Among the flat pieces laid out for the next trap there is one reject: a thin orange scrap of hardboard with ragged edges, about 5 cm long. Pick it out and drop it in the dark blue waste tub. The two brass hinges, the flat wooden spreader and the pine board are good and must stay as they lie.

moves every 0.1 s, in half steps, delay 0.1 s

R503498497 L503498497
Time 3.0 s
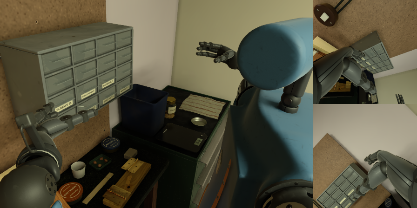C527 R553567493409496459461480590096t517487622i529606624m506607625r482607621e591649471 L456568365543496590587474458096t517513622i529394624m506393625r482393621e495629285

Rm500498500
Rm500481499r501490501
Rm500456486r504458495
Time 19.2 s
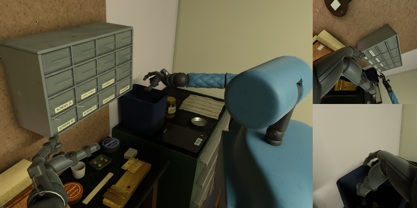C527 R492628555422562510495478597042t517506619i527586621m506544574r487540566e606602505 L456590365543496590587474458096t517513622i529394624m506393625r482393621e494646275

R515408476e513502496
R517416474
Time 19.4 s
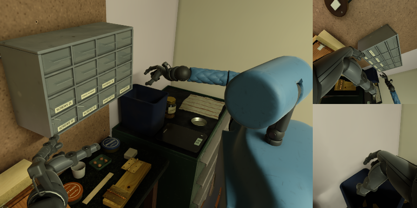C527 R493618553422562510495478597044t517505621i527588622m506544574r487540566e608602504 L456590365543496590587474458096t517513622i529394624m506393625r482393621e494646275

R517428477
R514448480
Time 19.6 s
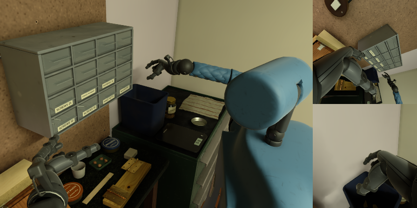C527 R495610551422562510495478597044t517505621i527588622m506544574r487540566e609602504 L456590365543496590587474458096t517513622i529394624m506393625r482393621e494646275

R510468484
R506484491
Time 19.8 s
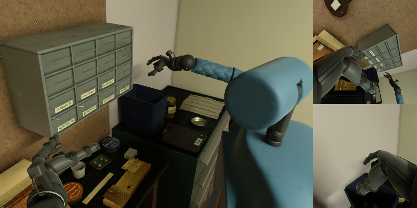C527 R496607549422562510495478597044t517505621i527588622m506544574r487540566e609602504 L456590365543496590587474458096t517513622i529394624m506393625r482393621e494646275

hold
hold
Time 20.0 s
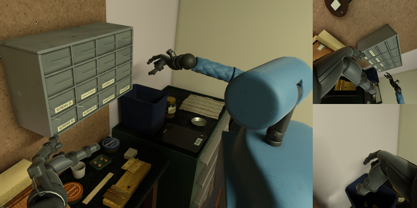C527 R496606549422562510495478597044t517505621i527588622m506544574r487540566e609602504 L456590365543496590587474458096t517513622i529394624m506393625r482393621e494646275

R503496497
hold
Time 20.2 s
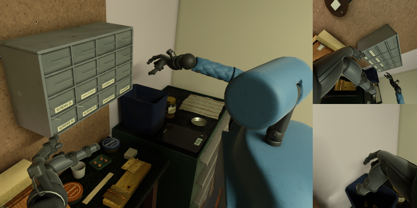C527 R496606549422562510495478597044t517505621i527588622m506544574r487540566e610602504 L456590365543496590587474458096t517513622i529394624m506393625r482393621e494646275

hold
hold
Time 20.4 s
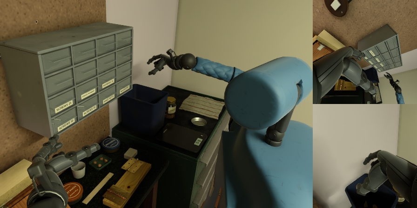C527 R496606549422562510495478597044t517505621i527588622m506544574r487540566e610602504 L456590365543496590587474458096t517513622i529394624m506393625r482393621e494646275

hold
hold
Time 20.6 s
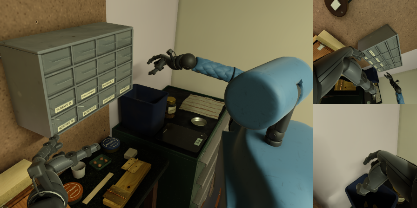C527 R496606549422562510495478597044t517505621i527588622m506544574r487540566e610602504 L456590365543496590587474458096t517513622i529394624m506393625r482393621e494646275

done
